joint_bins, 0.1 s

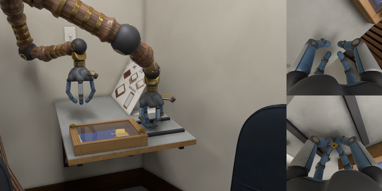R joints 17 63 -106 66 70 -65 -133, 704 -24 19, 0 0 -100, -98 -18 0, 20, tips 0 -20 178, 19 -1 178, 1 20 178, -20 0 178. L joints 84 41 -125 132 34 -103 139, 385 181 126, -1 0 -100, -16 -99 0, 38, tips 0 29 179, 29 0 179, 0 -28 179, -28 0 179. Torso joints 504. Base. Camera 154 -1293 587, 35 89 -29, 93 -37 1

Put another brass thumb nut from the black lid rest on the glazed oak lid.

130 131 128 133 129 125 130 7 128 128 128 128 128 128 128 128 128 128 128 128 128 128 128 128 128 128 128 49 128 128 128 128 128 128 128 128 128 128 128 128 128 128 128 128
